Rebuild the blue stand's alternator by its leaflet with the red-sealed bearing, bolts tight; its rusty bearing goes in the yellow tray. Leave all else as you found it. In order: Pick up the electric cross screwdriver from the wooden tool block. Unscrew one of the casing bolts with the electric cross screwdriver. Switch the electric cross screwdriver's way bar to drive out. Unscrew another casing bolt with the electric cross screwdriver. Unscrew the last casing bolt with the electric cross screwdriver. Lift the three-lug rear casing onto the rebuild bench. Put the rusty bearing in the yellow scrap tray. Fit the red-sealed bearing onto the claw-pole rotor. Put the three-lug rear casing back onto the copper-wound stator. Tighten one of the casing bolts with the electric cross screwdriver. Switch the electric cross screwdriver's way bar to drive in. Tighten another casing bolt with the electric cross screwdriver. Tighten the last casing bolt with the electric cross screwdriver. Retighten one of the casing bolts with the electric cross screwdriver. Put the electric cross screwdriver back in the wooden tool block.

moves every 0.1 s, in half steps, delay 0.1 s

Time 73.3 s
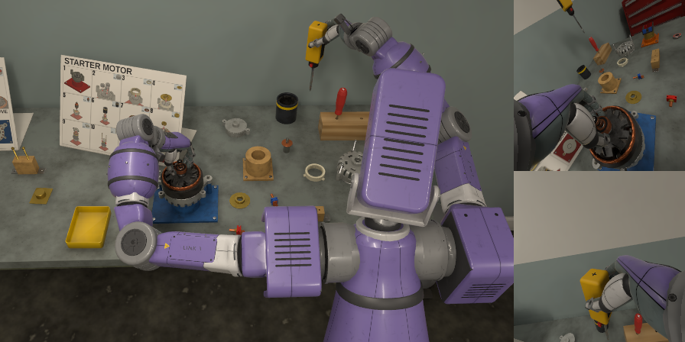C547 R546680545436571530530487594034t524528627i521579627m503575628r487571623e619695471 L452746487500600500431500428031t515478625i524432626m506433625r490460566e442721404

Lt500496499i500502499m500501499
Lt502478495i499510497m500507497r500500498
Lt503464488i498518494m499514493r500500497
Lt503464487i497519494m499516493
Li497519494m499516493r500500497
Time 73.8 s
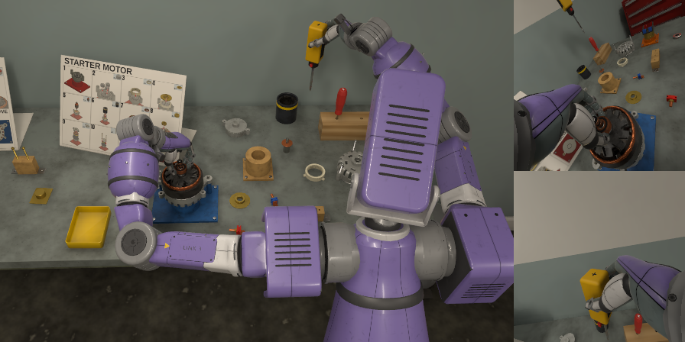C547 R546680545436571530530487594034t524528627i521579627m503575628r487571623e619695471 L452746487500600500431500428027t515476624i524434626m506435625r490460565e442721404

Lr500500497
Li497519493
Lr500500497
L500498500
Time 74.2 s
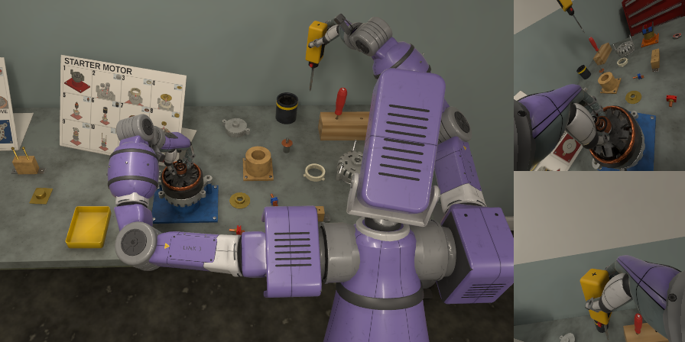C547 R546680545436571530530487594034t524528627i521579627m503575628r487571623e619695471 L452746487500600500431500428026t515476624i524434626m506436625r490460561e442721404

L500494500
L500490500r500499497
L500486500t504461484i497521492m500518492
L500482500t505457480i496524491m500520490
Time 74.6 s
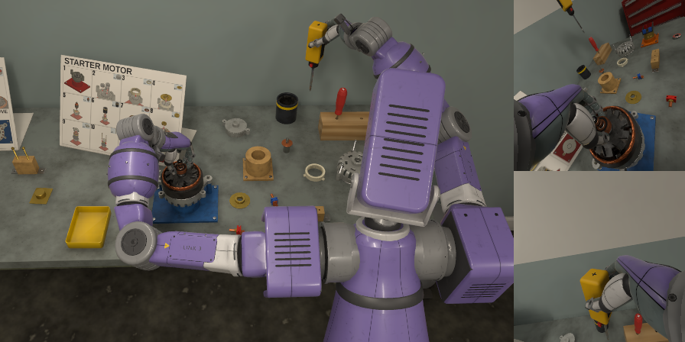C547 R546681545436571530530487594034t524528627i521579627m503575628r487571623e619695471 L452745487500600499431500428026t515476625i524434626m506436625r490459558e442721404

L502478500t506453477i496526490m499522489r500499499
L502482498
L502492500t505460482i495522491m500518491r500499499
L500494500t505463484m506514493r500499499
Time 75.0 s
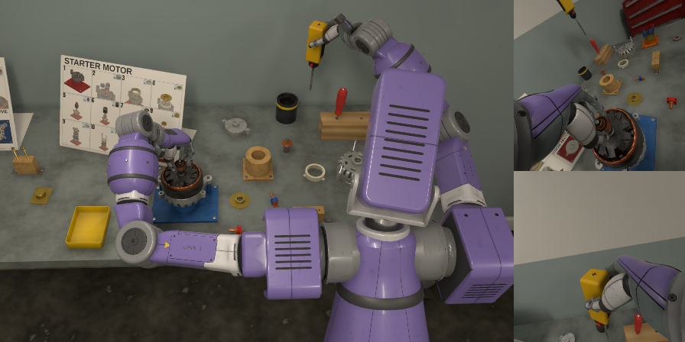C547 R546680545436571530530487594034t524528627i521579627m503575628r487571623e619695471 L452742487500600500431500428020t514473624i530436626m499440623r490458556e442721405

Lt506460481i491525489m505515492
Lt506456478i493530487m502518491
hold
hold
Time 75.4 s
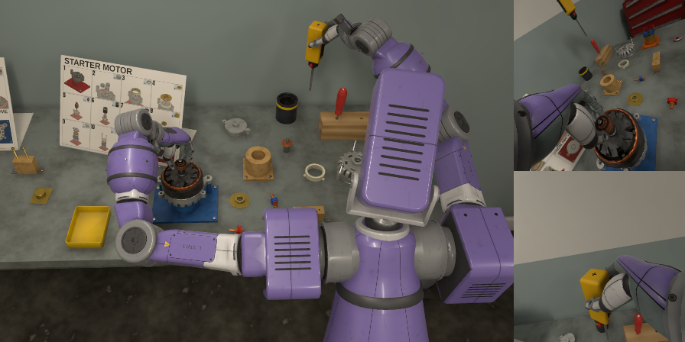C547 R546681545436571530530487594034t524528627i521579627m503575628r487571623e619695471 L452741488500600500431500428023t513474624i526434626m505439624r490457555e442721405

Lt512456478
L504492497t514462483i489522490m498515493
L502474498t515466486i489520491m498513494
L502460498t516469488i491519492m499512495
